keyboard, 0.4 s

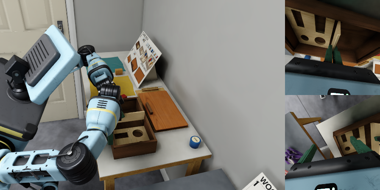R -86 733 741, 0 100 0, -10 0 100, 110. L -50 805 945, 40 91 11, -27 0 96, 5. Base. Camera 920, 4 58 82, 100 -7 0

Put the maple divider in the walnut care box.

L> f34 x5
